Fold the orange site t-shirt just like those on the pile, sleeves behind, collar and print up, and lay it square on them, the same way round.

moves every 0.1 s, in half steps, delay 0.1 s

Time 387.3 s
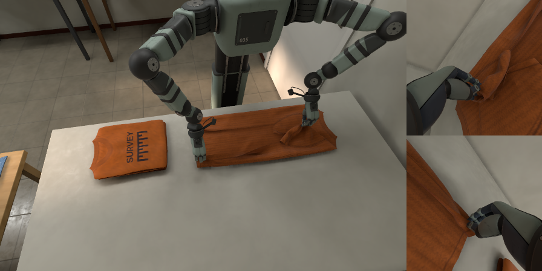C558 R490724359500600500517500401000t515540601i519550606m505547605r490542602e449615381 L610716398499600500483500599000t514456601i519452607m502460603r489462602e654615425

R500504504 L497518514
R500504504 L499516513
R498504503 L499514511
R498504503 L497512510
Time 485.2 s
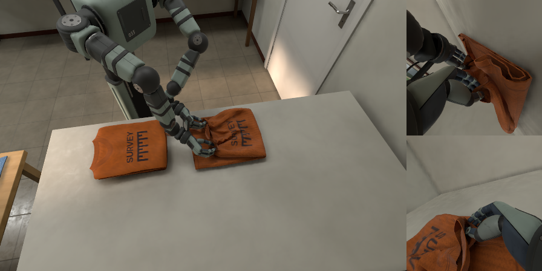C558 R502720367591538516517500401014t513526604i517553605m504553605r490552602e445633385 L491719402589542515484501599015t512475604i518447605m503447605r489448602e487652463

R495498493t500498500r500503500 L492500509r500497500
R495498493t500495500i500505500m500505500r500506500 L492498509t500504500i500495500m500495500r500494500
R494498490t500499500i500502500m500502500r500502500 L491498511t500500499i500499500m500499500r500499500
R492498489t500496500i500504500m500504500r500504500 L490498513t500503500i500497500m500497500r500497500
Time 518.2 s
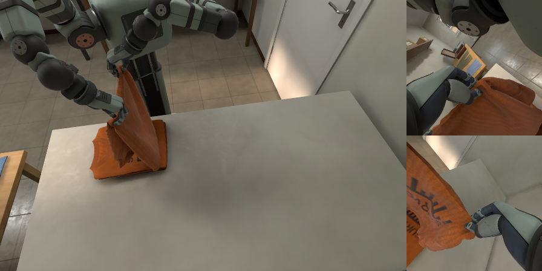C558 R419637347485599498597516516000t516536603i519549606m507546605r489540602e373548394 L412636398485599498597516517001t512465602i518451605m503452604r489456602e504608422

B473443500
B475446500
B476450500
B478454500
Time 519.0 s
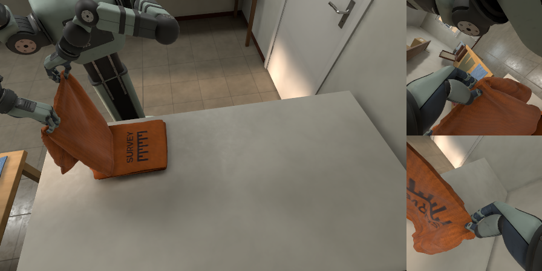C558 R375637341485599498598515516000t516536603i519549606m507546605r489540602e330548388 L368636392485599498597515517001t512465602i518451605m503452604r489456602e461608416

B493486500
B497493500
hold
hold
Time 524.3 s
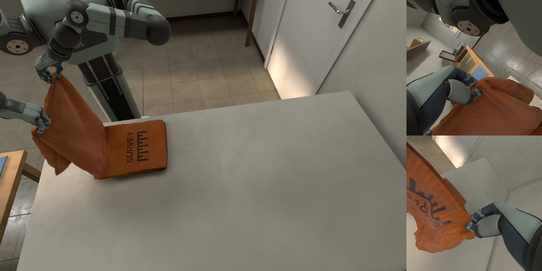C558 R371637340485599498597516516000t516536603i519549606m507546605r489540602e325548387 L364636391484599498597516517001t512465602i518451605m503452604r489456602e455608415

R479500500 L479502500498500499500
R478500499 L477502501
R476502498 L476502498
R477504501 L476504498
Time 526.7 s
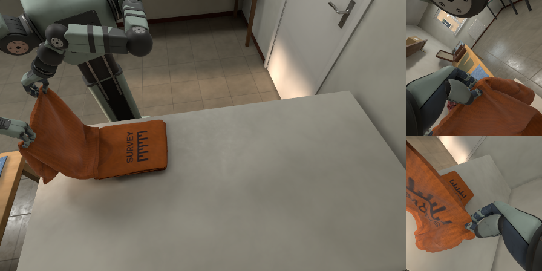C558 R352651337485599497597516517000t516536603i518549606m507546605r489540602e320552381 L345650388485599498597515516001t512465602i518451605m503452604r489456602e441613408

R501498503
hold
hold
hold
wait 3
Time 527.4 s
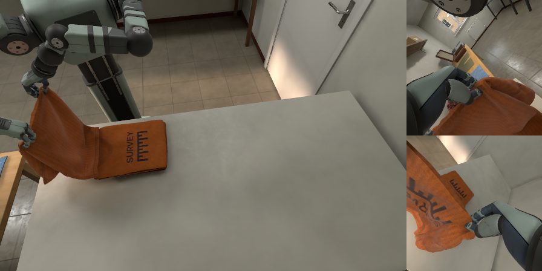C558 R352651337485599497597516517000t516536603i518549606m507546605r489540602e320552381 L345650388485599497597515516001t512465602i518451605m503452604r489456602e441613408

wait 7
R501490503 L500492504
R500480504 L500482504499498502500
R498474503 L500476504
R498472503 L500472504500500500500
R498468503 L499468502
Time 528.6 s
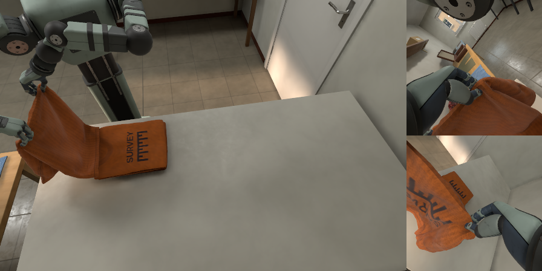C558 R352647336485599497597516517000t516536603i518549606m507546605r489540602e319551384 L345646388484599497597516517001t512465602i518451605m503452604r489456602e441610408

R498466503 L499466502e494484499
R499466502502500501500 L498466503e494486499
R501466503 L498466503e493478501
R501464503 L501464503e495476502
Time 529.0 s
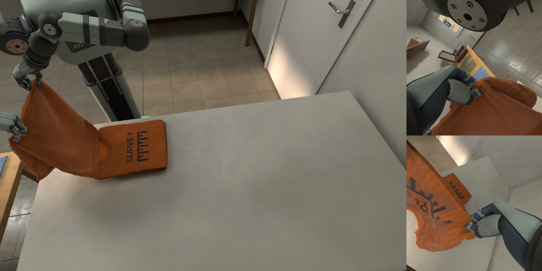C558 R352640336484599498597516517000t516536603i518549606m507546605r489540602e318549388 L345639388484599497597516517001t512465602i518451605m503452604r489456602e439606408

R498466503 L500466504e495478502
R498468503 L498468503e493482501
R498470503e507496508 L498470503
R500474504e515496506 L501474503
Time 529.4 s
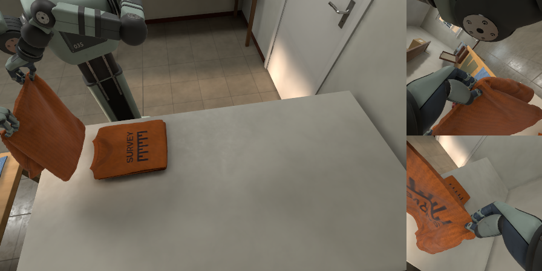C558 R351633336484599498597516517000t516536603i518549606m507546605r489540602e317547391 L344632388484599497597516517001t512465602i518451605m503452604r489456602e438602409

R501480503e512496502 L501480503
R501488503e505498498 L501488503
hold
R501498503
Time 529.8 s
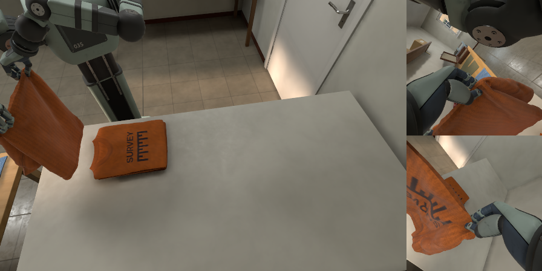C558 R351629336484599498597516517000t516536603i518549606m507546605r489540602e319547392 L344629388484599497597516517001t512465602i518451605m503452604r489456602e438600409

hold
hold
hold
hold
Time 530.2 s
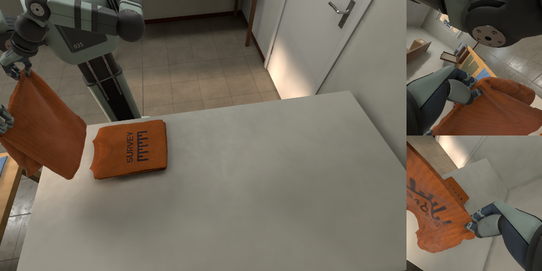C558 R351630336484599498597516517000t516536603i518549606m507546605r489540602e319547392 L344629388484599497597516517001t512465602i518451605m503452604r489456602e437600409

R503498504
hold
hold
hold
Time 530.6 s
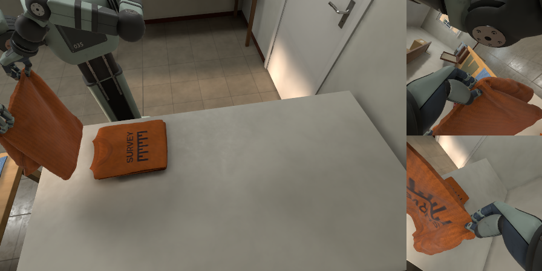C558 R351630336484599498597516517000t516536603i518549606m507546605r489540602e319547392 L344629388484599497597516517001t512465602i518451605m503452604r489456602e438600409

hold
hold
hold
hold
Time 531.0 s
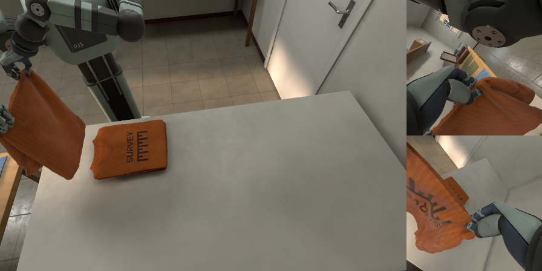C558 R351630336484599498597516517000t516536603i518549606m507546605r489540602e319547392 L344629388484599497597516517001t512465602i518451605m503452604r489456602e438600409

hold
hold
hold
hold
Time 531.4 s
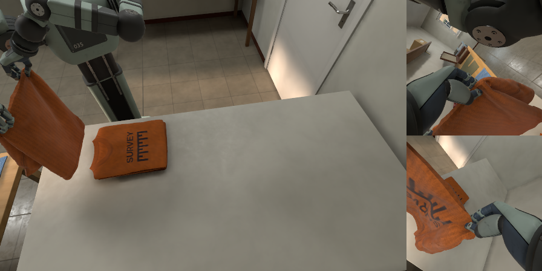C558 R351630336484599498597516517000t516536603i518549606m507546605r489540602e319547392 L344629388484599497597516517001t512465602i518451605m503452604r489456602e438600409

hold
hold
hold
hold
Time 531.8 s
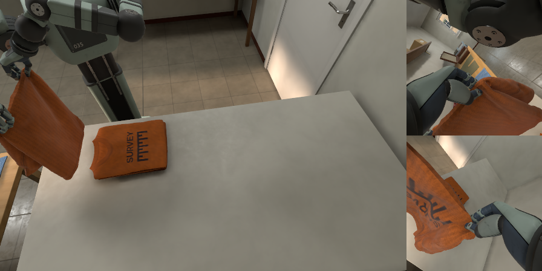C558 R351630336484599498597516517000t516536603i518549606m507546605r489540602e319547392 L344629388484599497597516517001t512465602i518451605m503452604r489456602e438600409

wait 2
R500510504498500499500e512502491 L500510504
R500524504e524504486 L500524504
R500532504e522508480 L503534504
R503536504 L505536503
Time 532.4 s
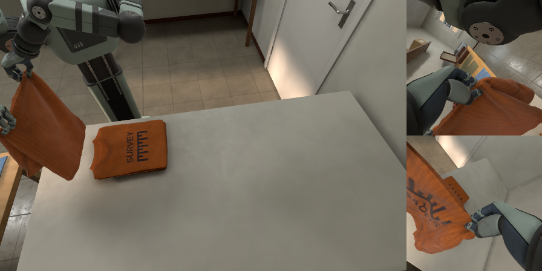C558 R351633336485599497597516517000t516536603i518549606m507546605r489540602e322547390 L344633388485599497597516517001t512465602i518451605m503452604r489456602e438603408

R509538505 L510538503
R517536507 L517538507
R529532509 L527534508
R540530511 L538530510
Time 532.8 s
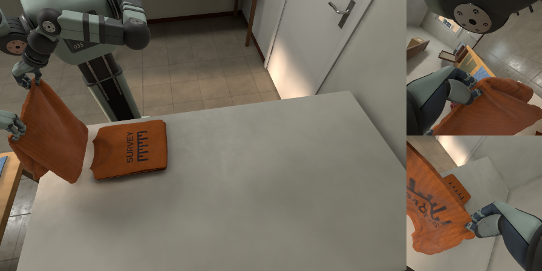C558 R354642337485599497597516517000t516536603i518549606m507546605r489540602e326549386 L347641388484599497597516517001t512465602i518451605m503452604r489456602e443609409

R547526510 L546528512
R549522511 L549524511
R549520511 L549520511e540528518
R546518512 L546518512
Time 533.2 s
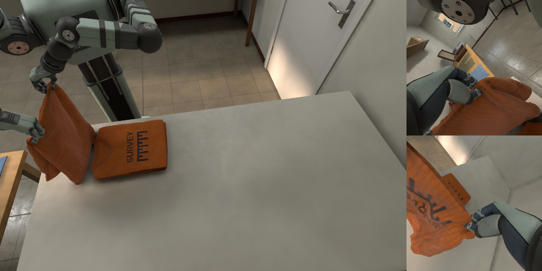C558 R364648338484599497597516517000t516536603i518549606m507546605r489540602e333551382 L357647390484599497597516517001t512465602i518451605m503452604r489456602e452615413

R543516510 L543518510
R540516511 L540518511
R536516509 L537518512
R535516508 L534516510
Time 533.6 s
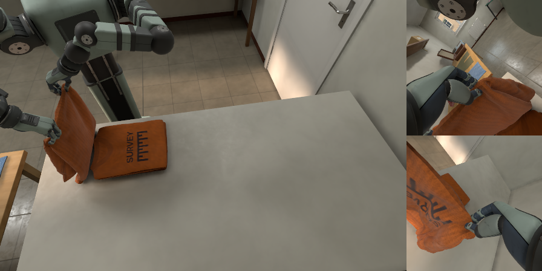C558 R373652340484599497597516517000t516536603i518549606m507546605r489540602e338553380 L366652391484599497597516517001t512465602i518451605m503452604r489456602e460618418

R530514508 L528516507
R524512506 L524514506
R513506505
L503500504
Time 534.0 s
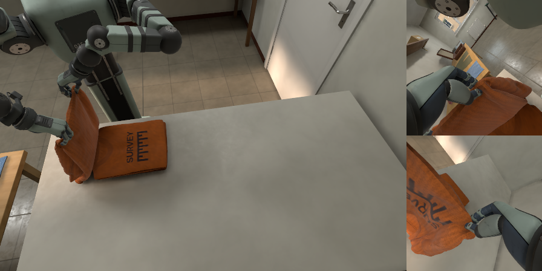C558 R379656341484599497597516517000t516536603i518549606m507546605r489540602e341554379 L372655392484599497597516517001t512465602i518451605m503452604r489456602e464620421

hold
R498498503
hold
hold
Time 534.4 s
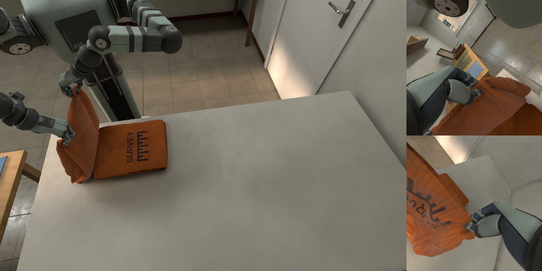C558 R379656341484599497597516517000t516536603i518549606m507546605r489540602e341554379 L372655392484599497597516517001t512465602i518451605m503452604r489456602e464620421

L503498502
hold
hold
hold
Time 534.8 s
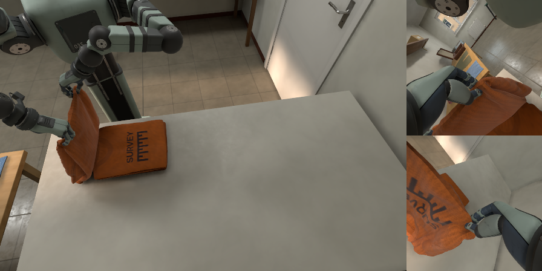C558 R379656341484599497597516517000t516536603i518549606m507546605r489540602e341554379 L372655392484599497597516517001t512465602i518451605m503452604r489456602e464620421

hold
hold
hold
hold
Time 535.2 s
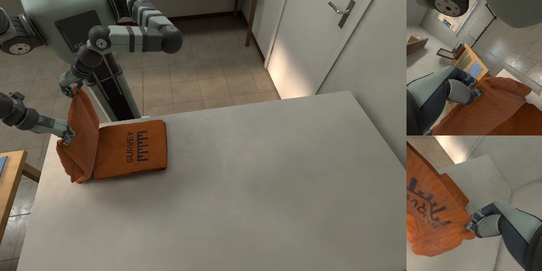C558 R379656341484599497597516517000t516536603i518549606m507546605r489540602e341554379 L372655392484599497597516517001t512465602i518451605m503452604r489456602e464620421

hold
hold
R510504503501500498500 L509506505498502499500
R520512505 L519512506
R527516506 L527516506e521520521
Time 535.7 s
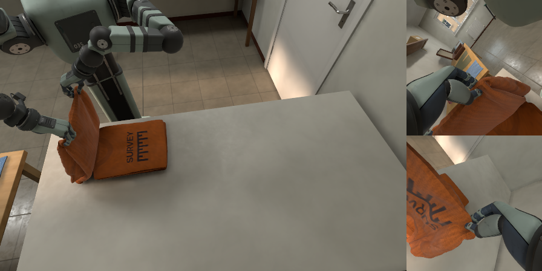C558 R381657341485599497597515517000t516536603i518549606m507546605r489540602e342555378 L374656393485599497598515516001t512465602i518451605m503452604r489456602e466621422

R530518508 L530518508
R532518509 L532520509
R532520509 L532520509
R535522508500500500500 L535522508
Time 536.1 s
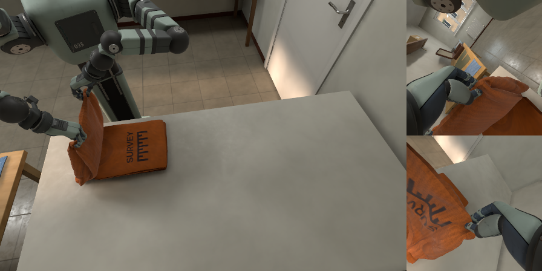C558 R388662342485599497597515517000t516536603i518549606m507546605r489540602e347558376 L381661394485599497597515516001t512465602i518451605m503452604r489456602e470625428

R537524507 L536524509
R539526508 L536528509
R539528508 L539530508e523524533
R539532508 L539532508
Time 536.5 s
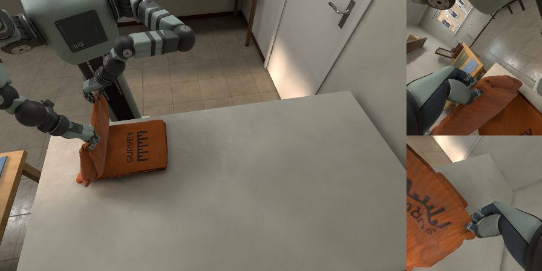C558 R397668343485599498597515517000t516536603i518549606m507546605r489540602e354563373 L389667395485599497597516516001t512465602i518451605m503452604r489456602e476629435

R540532511 L538532510
R539532508 L538534510
R539536508 L539536508
R541538509 L541538509
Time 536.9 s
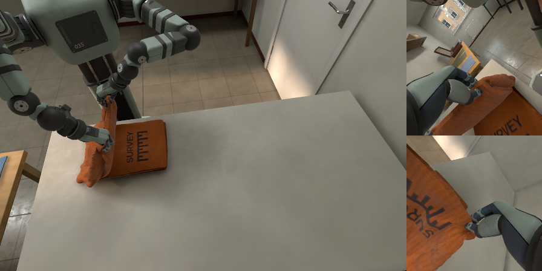C558 R406676345485599498597515517000t516536603i518549606m507546605r489540602e361569371 L398675396485599497598516516001t512465602i518451605m503452604r489456602e480632442

R538538510 L541538509
R540538511 L539540508
R539540508 L539542508e509520533
R539540508 L539542508
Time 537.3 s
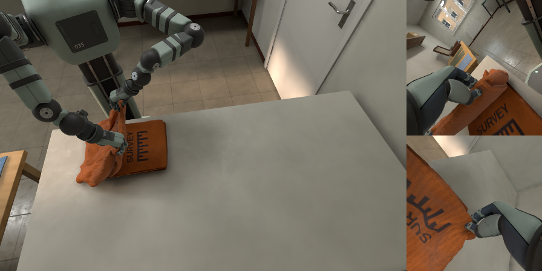C558 R415685347485599497597516517000t516536603i518549606m507546605r489540602e368577369 L408684398485599497598516516001t512465602i518451605m503452604r489456602e483635450

R538540510 L537540507
R536540509 L537540507
R535542508 L537542507
R536542509 L535542508498498499500
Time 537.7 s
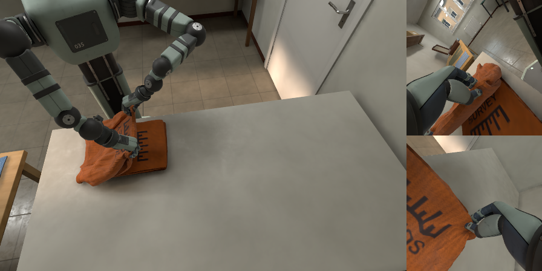C558 R423694348484599497597516517000t516536603i518549606m507546605r489540602e374587368 L416694399485599498598516516001t512465602i518451605m503452604r489456602e484637455

R535540508 L535542508
R533540507 L533542507500500500500
R531540506501500498500 L531540506
R528540507 L528540507e496516507
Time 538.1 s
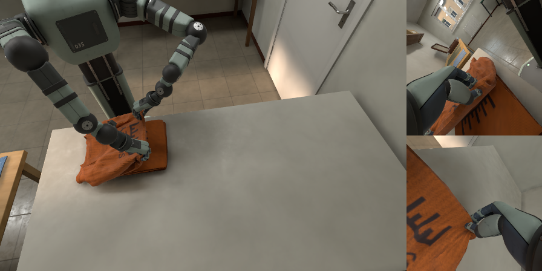C558 R431704349485599498597515517000t516536603i518549606m507546605r489540602e379597368 L424703401484599497597516516001t512465602i518451605m503452604r489456602e485639459

R527538506 L527538506
R526534507 L527536506
R526532507 L528534504
R527530506 L527530506
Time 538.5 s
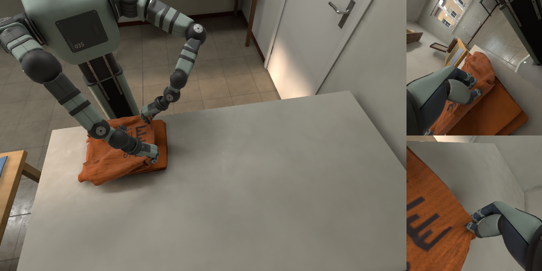C558 R438712351485599498597515517000t516536603i518549606m507546605r489540602e382607369 L431712402484599497597516516001t512465602i518451605m503452604r489456602e484641460

R525528505 L525528505
R524524506 L524526506
R522522506 L522522506
R520518505 L520520505
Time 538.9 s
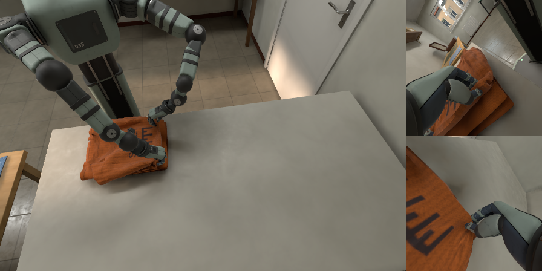C558 R444718352485599498597516517000t516536603i518549606m507546605r489540602e384617371 L436718403484599497597516516001t512465602i518451605m503452604r489456602e484642461

R518516505 L519516504
R510508503 L510508503
hold
hold
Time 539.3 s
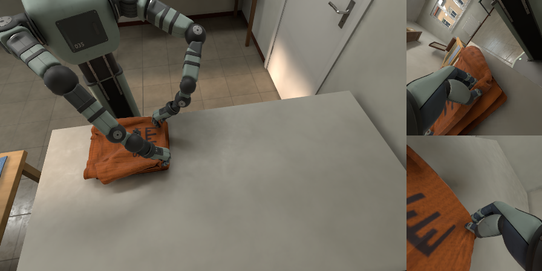C558 R447721352485599498597515517000t516536603i518549606m508546605r489540602e385621372 L439720403484599497597516516001t512465602i518451605m503452604r489456602e484642461

L497500501
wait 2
R496500500
R494500499
hold
R496498500
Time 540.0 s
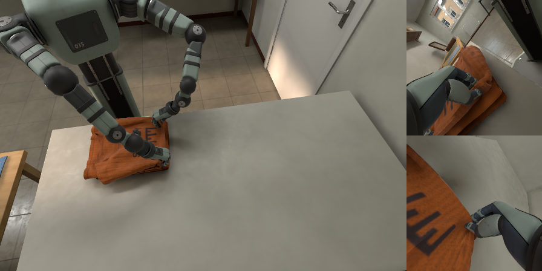C558 R446721352485599498597515517000t516536603i518549606m508546605r489540602e384621372 L439720403484599497597516516001t512465602i518451605m503452604r489456602e484642461

hold
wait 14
R503500504 L503500502
R508500507 L509500505499498497500
R512500507 L513502505
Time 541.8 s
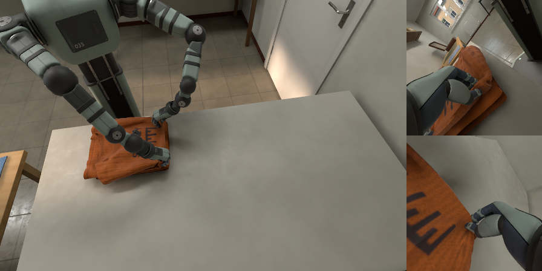C558 R447721352485599498597515517000t516536603i518549606m508546605r489540602e385622372 L440720403484599497597516516001t512465602i518451605m503452604r489456602e484642461

R515500506 L515502506
R513500505 L516500504
R511500504 L512500502
hold
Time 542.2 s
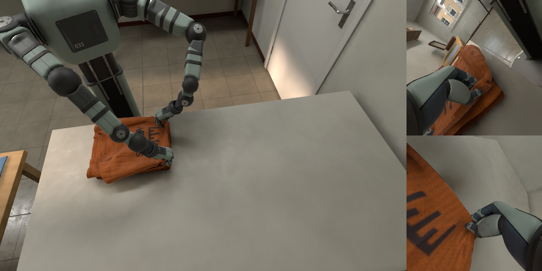C558 R450721353485599498597515517000t516536603i518549606m508546605r489540602e386625374 L443721404485599497597515517001t512465602i518451605m503452604r489456602e485641462

L499500502500500500500
hold
hold
R500498500t502531480i497475487m497488494 L502498501t505470482i499522489m501510495
R503498502497500501500t499519491i498484493m497492496r500503500 L503498502502500501500t503483493i499513495m500505498r500498500
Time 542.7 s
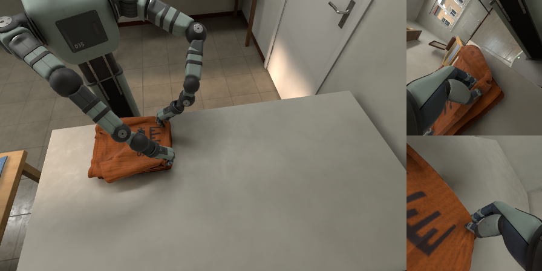C558 R451721353485599498597515517000t516536603i519549606m507546605r489540602e386625374 L444721404485599497597515517001t512465602i518451605m503452604r489456602e485641462

R503498502t497499500i499497498m497500499r500509500 L503498502t501500500i500502499m500499500r500494500
R503496502t496495501i499498499m497501500r500507500 L503498502t501506502i501499500m500498501
R501498503t496491501i500502499m498505500r500508500 L503498502t501510502i501495500m500495501r501492500
R501498503t497495501i500500499m498502500r500502500 L502498501t501506501i500498500m500498500r501497500
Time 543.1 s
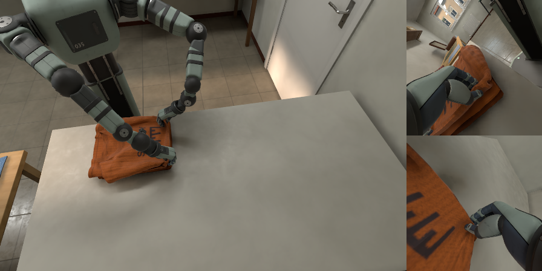C558 R452721353484599497597516516004t514532604i518548606m504548606r489547602e386626375 L445721405484599498597516517008t512470604i518450605m504450605r489450602e485641462

R502498501t498493500i500504499m499504499r500504500 L502498501t500506500i500495500m500495500r500496500
R502496501t499496500i500501500m500501500r500502500 L503498502t500501500i500499500m500499500r500499500
R503496504t499494499i500505500m501504500r500505500 Lt500503500i500496500m500496500r500496500
R503496504t500499500i500502501m500502501r500503500 L501498503t500501500i500499500m500499500r500498500
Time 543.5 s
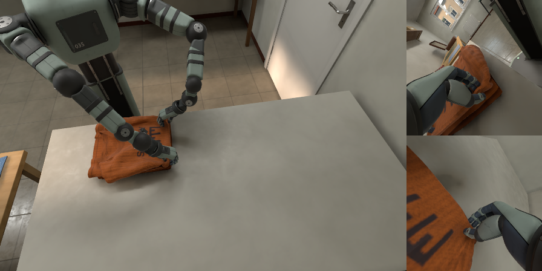C558 R453721353484599497597516516014t512525605i518551605m503551605r489551602e387627375 L447720405484599498597516517018t513476605i518446605m503445605r490446602e485640462

R501498503t501498500i500505500m500505500r500505500 L503498502t500504500i500495500m500496500r500495500
R501496503t501500500i500503500m500503500r500503500 L503496502t500501500i500499500m500499500r500499500
R501488503t501496500i500505500m500505500r500505500 L502488501t500504500i500496500m500496500r500496500
R501478503t500493500i500507500m500507500r500507500 L502478501t500506500i500495500m500494500r500494500
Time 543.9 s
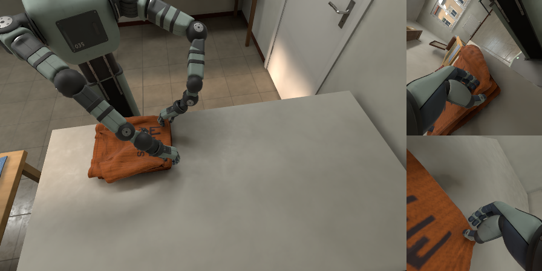C558 R455721353484599497597516516021t512523604i518556605m503556605r489556602e387627376 L448720405484599498597516517024t513479605i518442605m503442605r490442602e486639462

R503468504i500507500m500507500 L502470501i500495500m500495500
R503462504r500504500 L502466501
R499460502i500502500 L501460503
R493458501 L497456501
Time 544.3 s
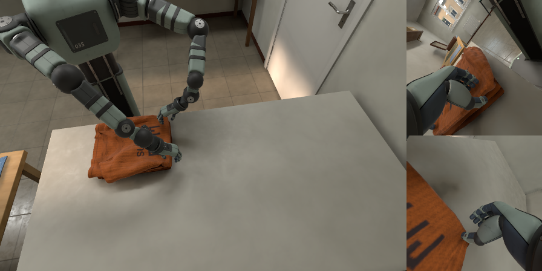C558 R456714354484599496597516516034t512516604i518563605m503563605r489563602e388619375 L449714405484599498597516517034t513484605i518437605m503437605r490436602e487636464

R488456500 L495458502
R486458501 L491460500
R486464501 L491464500
R488470500 L493470501
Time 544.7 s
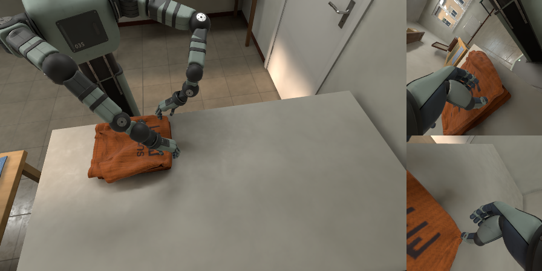C558 R454705354485599496597516516035t512516604i518563605m503564606r489563602e387609375 L448705405485599497597516517035t513484605i518437605m503437605r490436602e489632466

R492482502 L495482502
hold
hold
hold
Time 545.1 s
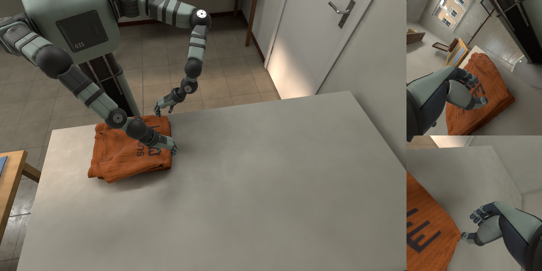C558 R453702354484599497597516516035t512516604i518563605m503564606r489563602e387607375 L448702405485599498597516517035t513484605i518437605m503437605r490436602e489631466

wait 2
L496500500
L493500501
hold
L496498500
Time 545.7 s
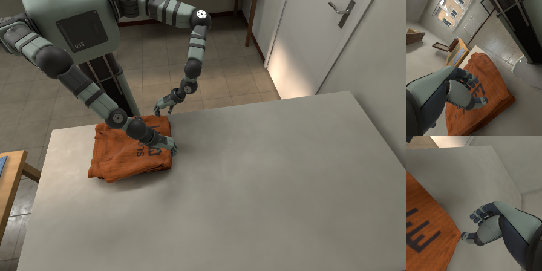C558 R453702354484599497597516516035t512516604i518563605m503564606r489563602e387607375 L447702405485599498597516517035t513484605i518437605m503437605r490436602e489631466

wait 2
R485488498501498498500t500497500i500502500m500502500r500503500 L495490502t500502500i500498500m500498500r500498500
R470476497503498499500 L493482501498502499500t500503500
R461468496 L492476502t500502500i500498500m500498500
R456464496 L489474503500500500500
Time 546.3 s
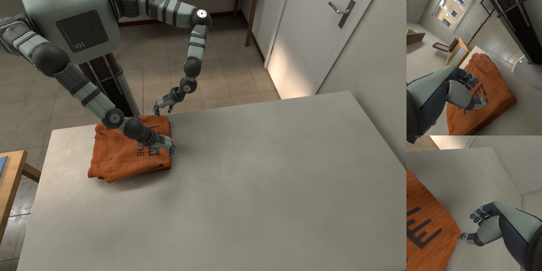C558 R450699353485599498597515517039t512514604i518565605m503565606r489566602e385600373 L446699405485599497597515516038t512486605i518436605m503435605r490435602e489629467

R453460494 L490472501
R448458494 L488470500
R442458493 L486468501
R436458492 L484466500
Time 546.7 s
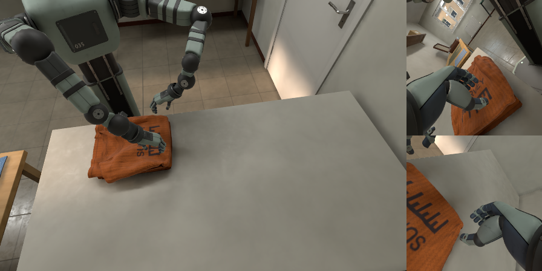C558 R439690352485599497597515517040t512513604i518565605m503565606r489566602e379588373 L444693405485599497597516516039t512486605i518435605m503435606r489434602e490627468

R431458491 L482466499
R427458491 L479468500e500498496
R423460491 L477470501
R421464490 L475472500
